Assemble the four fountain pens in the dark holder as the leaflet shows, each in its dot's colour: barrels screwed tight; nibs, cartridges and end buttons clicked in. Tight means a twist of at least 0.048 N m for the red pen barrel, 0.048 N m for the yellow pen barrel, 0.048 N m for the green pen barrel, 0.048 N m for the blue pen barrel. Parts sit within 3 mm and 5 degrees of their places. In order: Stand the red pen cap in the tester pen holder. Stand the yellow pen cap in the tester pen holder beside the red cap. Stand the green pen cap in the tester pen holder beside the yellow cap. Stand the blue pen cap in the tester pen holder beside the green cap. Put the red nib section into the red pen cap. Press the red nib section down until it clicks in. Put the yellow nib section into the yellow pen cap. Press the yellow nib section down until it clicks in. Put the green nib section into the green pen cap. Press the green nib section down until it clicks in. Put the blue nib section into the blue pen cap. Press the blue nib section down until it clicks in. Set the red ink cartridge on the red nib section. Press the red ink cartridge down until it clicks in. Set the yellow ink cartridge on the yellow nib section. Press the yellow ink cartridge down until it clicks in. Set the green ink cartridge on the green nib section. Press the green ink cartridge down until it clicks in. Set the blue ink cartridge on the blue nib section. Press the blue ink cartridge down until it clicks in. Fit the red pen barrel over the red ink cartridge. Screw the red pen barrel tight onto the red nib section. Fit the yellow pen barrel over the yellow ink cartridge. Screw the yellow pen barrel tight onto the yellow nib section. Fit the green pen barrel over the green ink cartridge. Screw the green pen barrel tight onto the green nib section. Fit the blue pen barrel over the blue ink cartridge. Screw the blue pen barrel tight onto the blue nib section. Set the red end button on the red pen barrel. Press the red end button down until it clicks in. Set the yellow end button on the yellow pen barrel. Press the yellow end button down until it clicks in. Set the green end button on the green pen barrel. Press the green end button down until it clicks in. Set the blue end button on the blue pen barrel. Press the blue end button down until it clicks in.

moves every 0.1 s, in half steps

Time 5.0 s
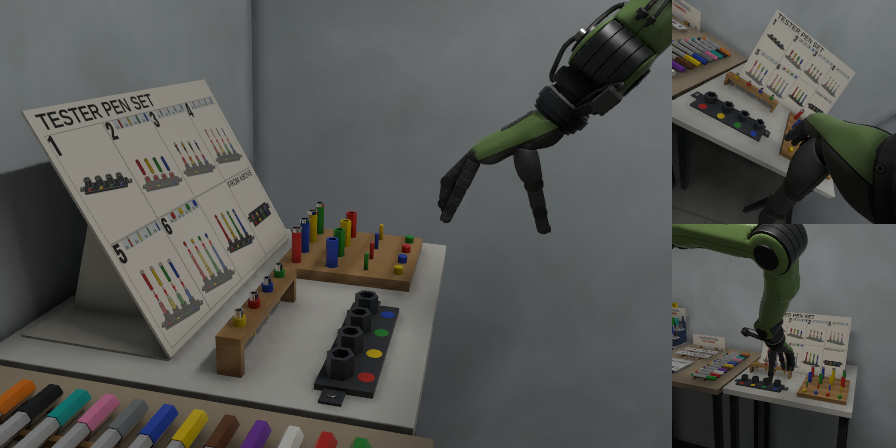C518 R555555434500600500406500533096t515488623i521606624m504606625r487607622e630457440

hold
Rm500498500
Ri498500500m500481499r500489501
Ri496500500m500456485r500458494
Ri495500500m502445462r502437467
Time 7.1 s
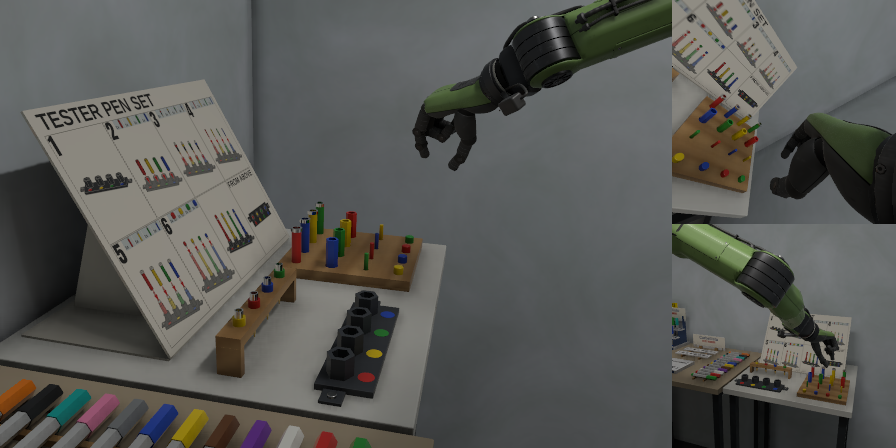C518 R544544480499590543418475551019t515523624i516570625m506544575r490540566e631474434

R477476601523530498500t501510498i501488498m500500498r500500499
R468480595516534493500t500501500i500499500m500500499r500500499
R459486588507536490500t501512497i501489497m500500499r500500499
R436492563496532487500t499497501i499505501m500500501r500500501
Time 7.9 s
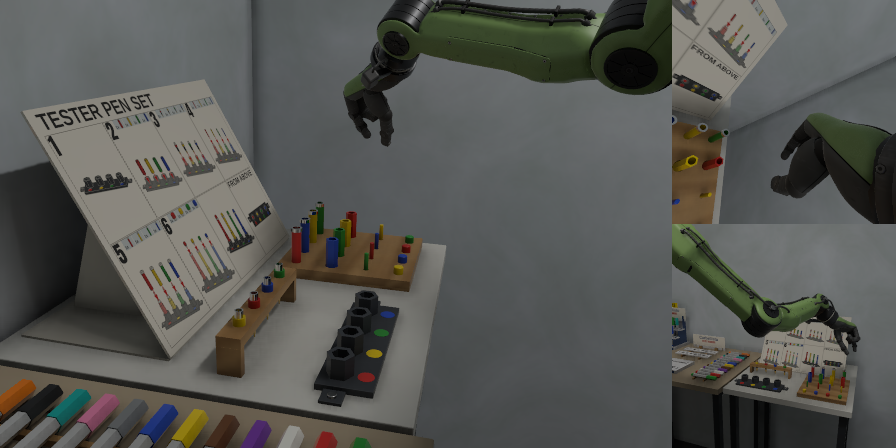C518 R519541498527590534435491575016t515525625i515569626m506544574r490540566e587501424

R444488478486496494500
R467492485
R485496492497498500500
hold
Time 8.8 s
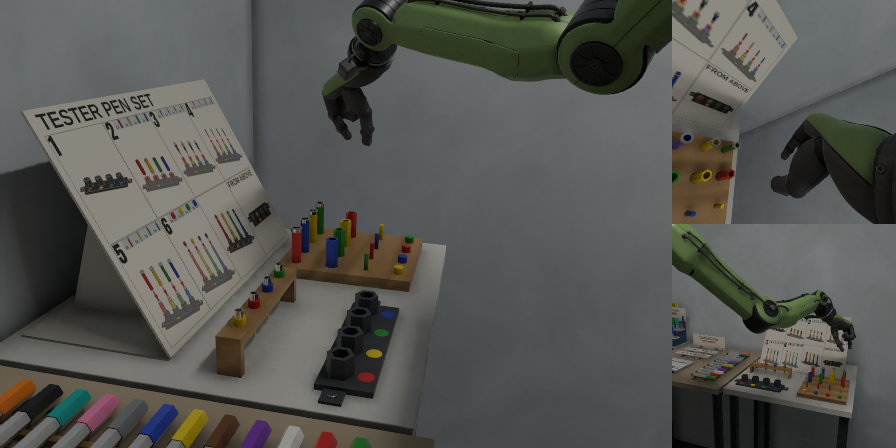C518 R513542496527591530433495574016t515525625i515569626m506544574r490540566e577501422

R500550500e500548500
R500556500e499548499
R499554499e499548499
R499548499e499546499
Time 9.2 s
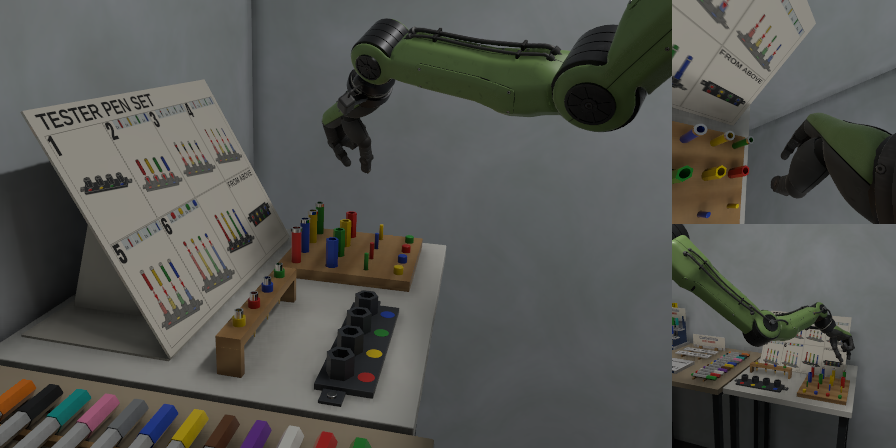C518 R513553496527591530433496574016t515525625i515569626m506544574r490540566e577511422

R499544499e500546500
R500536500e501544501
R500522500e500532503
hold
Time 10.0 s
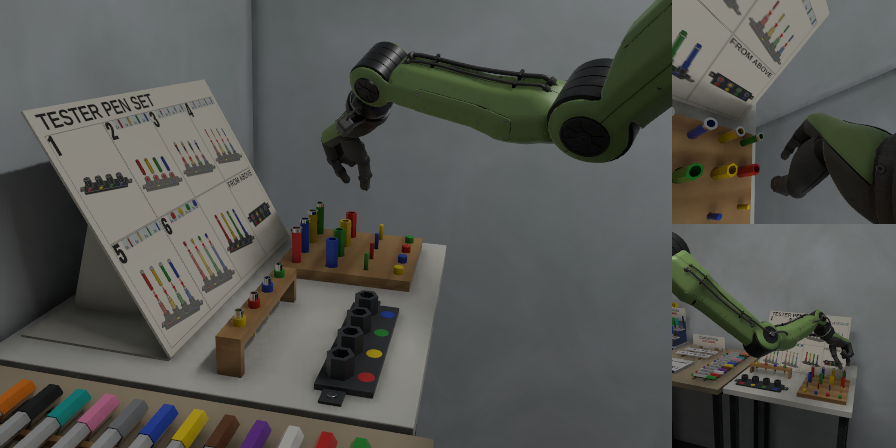C518 R513559496528591531433495574016t515525625i515569626m506544574r490540566e577520423

R499522499500496500500t500501500i500499500
R496542498500492500500
R496556498499490499500
R496552498500490500500
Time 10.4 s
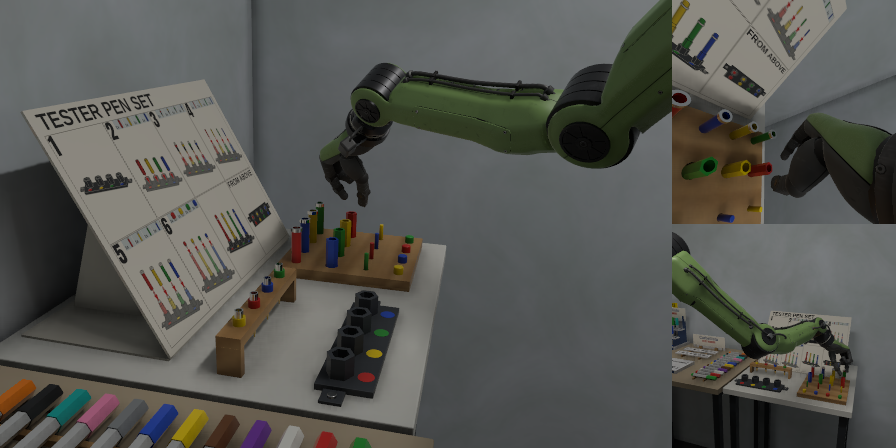C518 R512568496527591531429496571015t515526625i515568626m506544574r490540566e577521421

R499542499500492500500
R501530499
R500522500500496500500
R499520499
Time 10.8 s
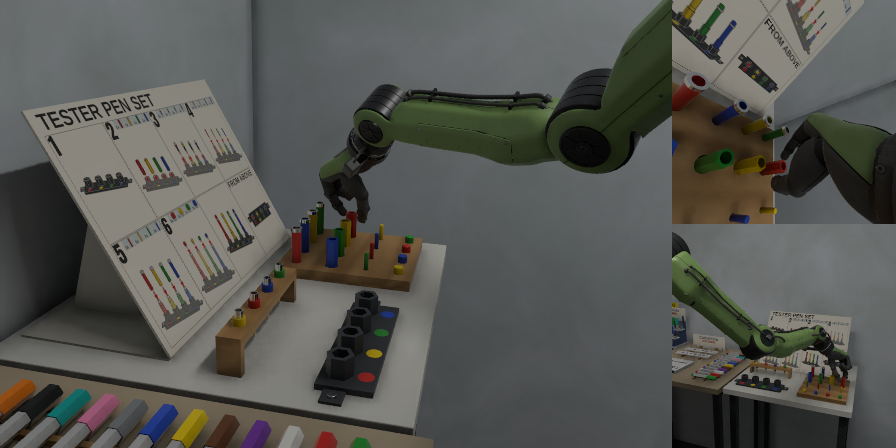C518 R512574495525591533427496568015t515526625i515568626m506544574r490540566e576522420

R499512499
hold
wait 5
Rt500506500i500495500
hold
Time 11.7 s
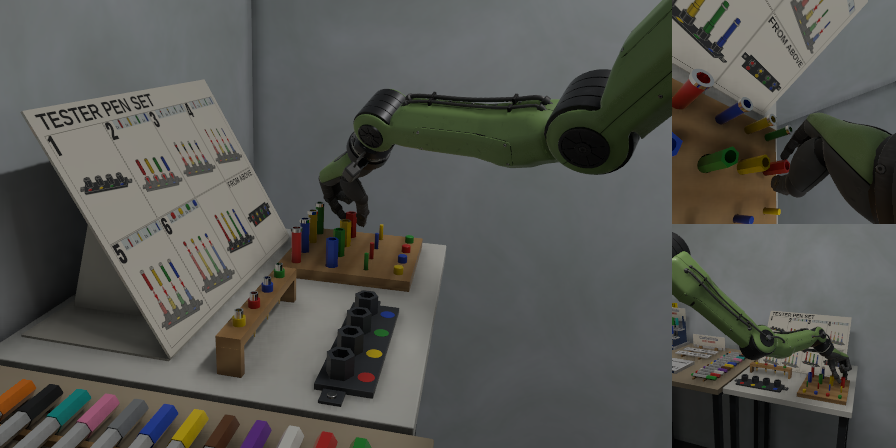C518 R512575495525591532426496568013t515527625i515567626m506544574r490540566e576523419

R499500501t500505500i500494500
Rt500505500i500494500
Rt500505500i500494500
Rt500503500
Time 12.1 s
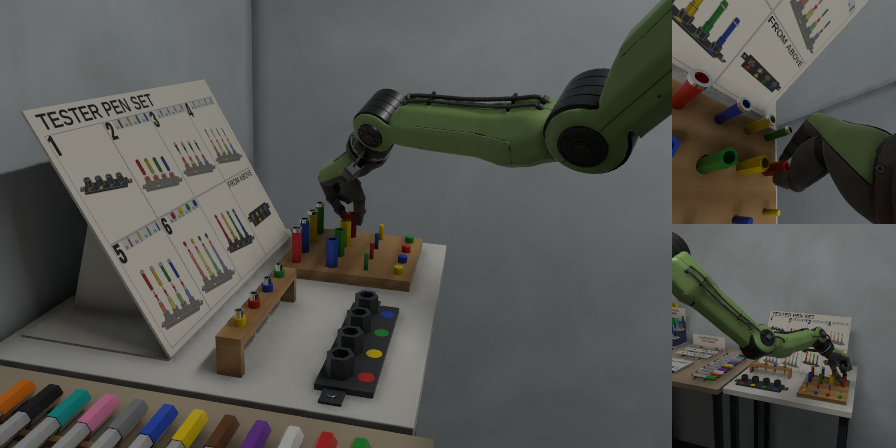C518 R512575496525591532426496568005t515533625i515561626m506544574r490540566e576522420

Rt501503499i501496499m500500499r500500499
Ri501496498m500500498r500500498
Rm500500497r500500497
Rt500503499i500497499
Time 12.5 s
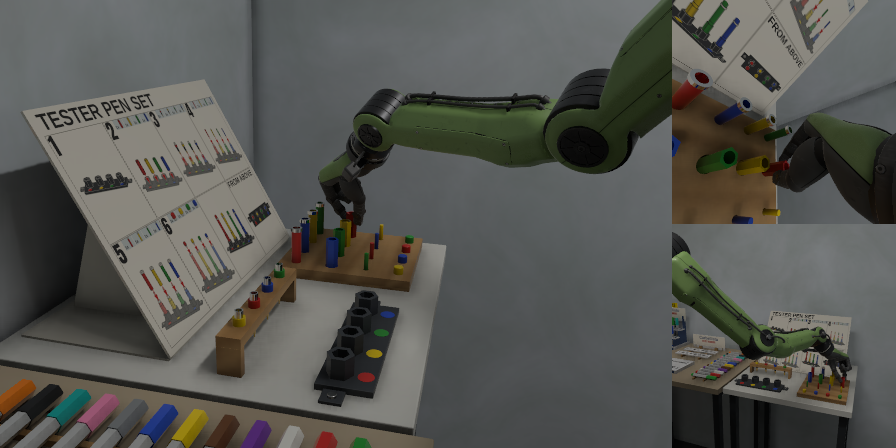C518 R512575496525591532426496568005t515532625i516560625m506544572r490540564e576522420

hold
hold
hold
hold
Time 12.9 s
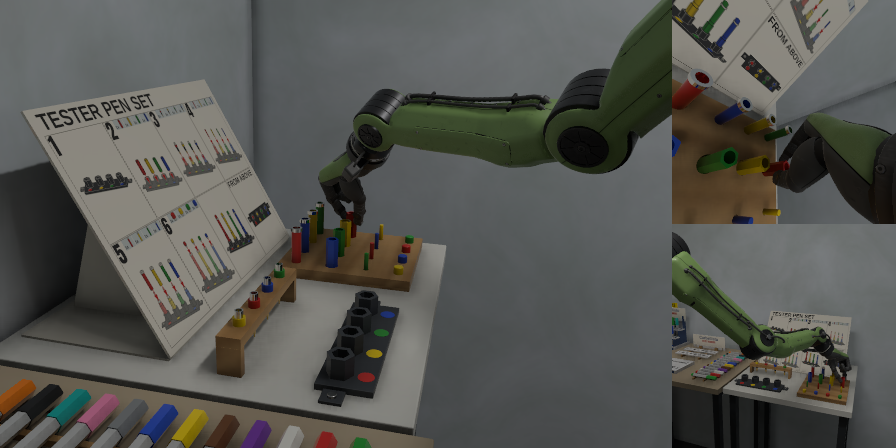C518 R512575496525591532426496568005t515532625i515560626m506544571r490540563e576522420

R500500497504492499500
R500500497510482493500
R502502496515474489500
R502502496516472488500
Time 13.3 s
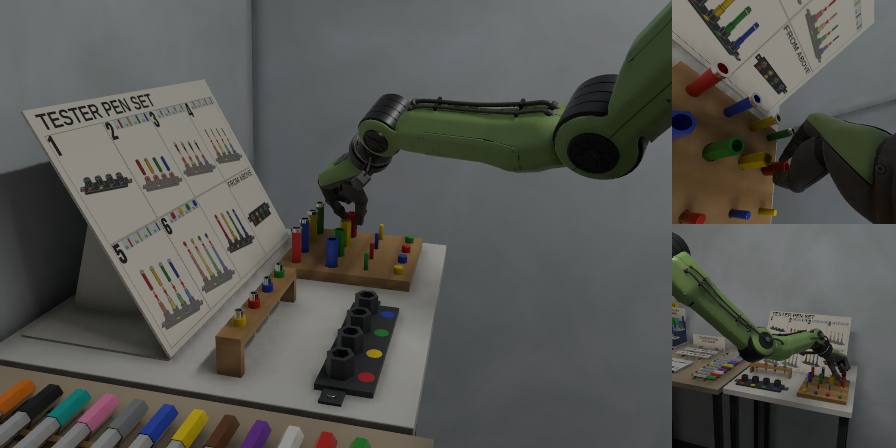C518 R512575495525587542418496557005t515532625i515560626m506544571r490540563e578524419

R500502494517470489500
R500502494517472489500
R500502497514478492500
hold
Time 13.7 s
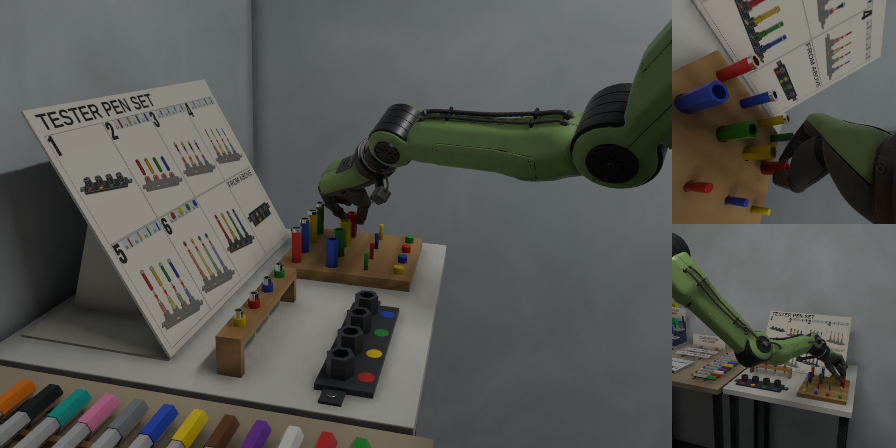C518 R512575495521580555409496541005t515532625i515560626m506544571r490540563e583526418

hold
R499500499500500500500
hold
R501494499t501508498i501494498m500500498r500501499
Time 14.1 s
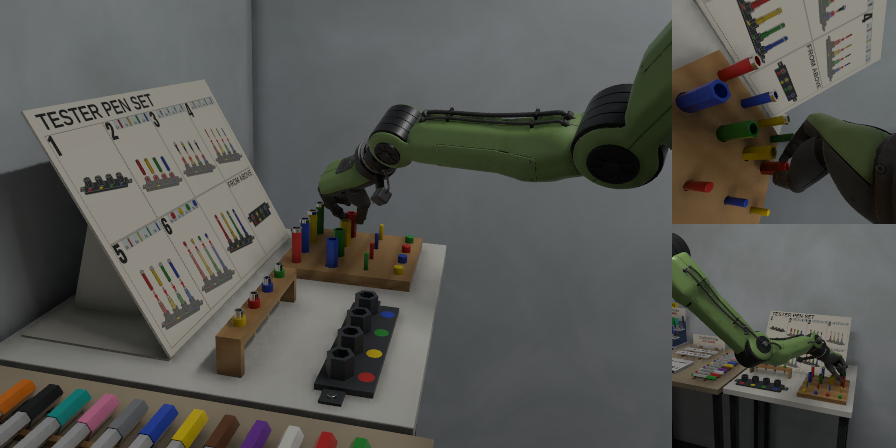C518 R512575495521580556409496541005t515532625i515560626m506544571r490540563e583526418

R501484499500502500500t501509497i501492497m500500497r500500497
R500470500500506500500t501510497i502491497m500500497r500500497
R499458499500508500500m500500497r500500497
R498446489500508500500m500500497r500501497
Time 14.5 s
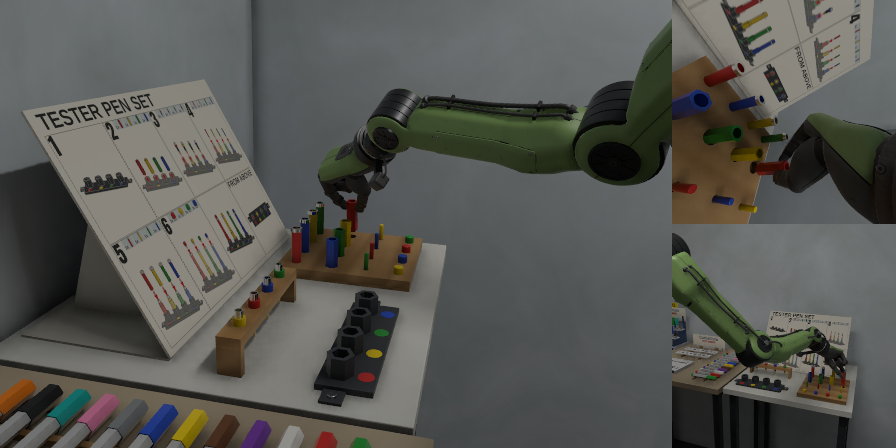C518 R512569495523581554410496544003t515533624i516560625m506544567r490541559e584525419

R498438472500506500500m500500497
R499444446499502501500
R499462419499496501500m500500497r500501498
R498482401497488500500
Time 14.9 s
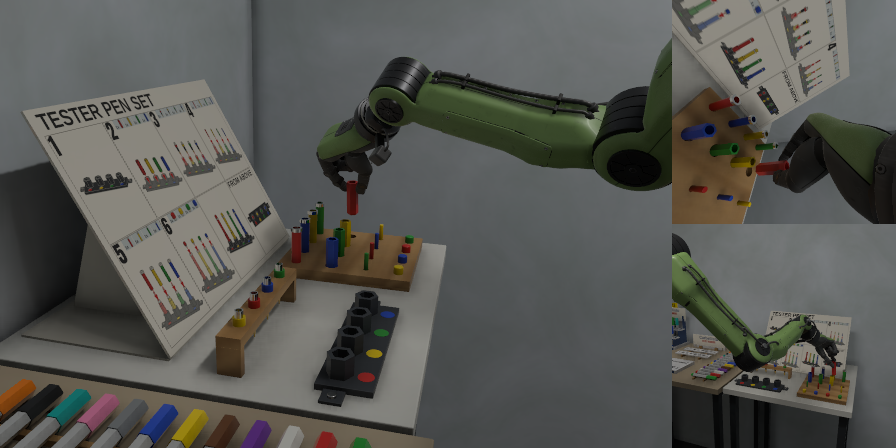C518 R511559482522581554410496544003t515533624i516560625m506544564r490542557e589527418

R498494392497482500500
R497500388497478500500
R498502387497476500500
R497502385497474500500
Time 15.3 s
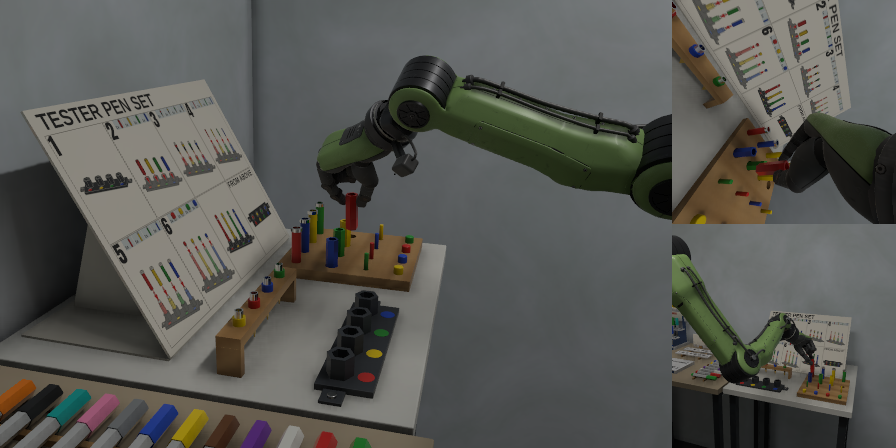C518 R511558460514582556405496529003t515533624i516560625m506544563r490542556e596532411

R497502388497472500500
R495502387497472500500
R497502385497472500500
R498502387497470500500
